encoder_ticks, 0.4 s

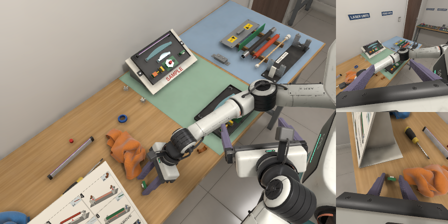R joints 76 -14 -89 52 -113 53 17, 560 234 26, 33 44 -83, 80 -60 0, 50. L joints 76 53 -17 143 -76 81 43, 307 74 390, 44 -75 -50, -82 -56 13, 128. Torso joints 340. Base. Camera 267 499 963, 34 -49 -80, -84 -54 -2
2911,1887,1037,2637,764,2646,2241,50,2916,2646,1858,3680,1188,2974,2532,128,340,0,0,2048

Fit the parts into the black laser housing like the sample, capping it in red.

2911,1887,1037,2638,763,2646,2241,27,2915,2647,1858,3680,1188,2974,2532,128,340,0,0,2048
